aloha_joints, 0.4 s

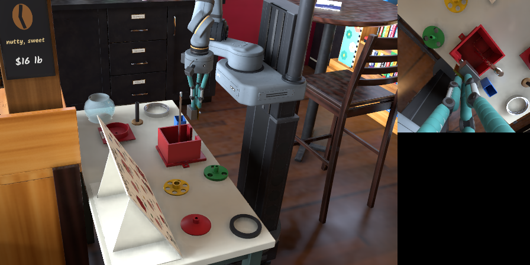R joints 55 -112 14 129 -10 42 136, 298 99 215, 0 1 -100, 100 0 0, 9. Torso joints 791. Camera 845 1410 920, -34 -79 -50, -93 36 6
[0.965, -1.953, 0.252, 2.258, -0.179, 0.731, 2.365, 0.07, 0.791]

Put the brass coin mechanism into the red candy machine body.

[1.011, -1.989, 0.431, 2.310, -0.102, 0.453, 2.425, 0.00, 0.791]
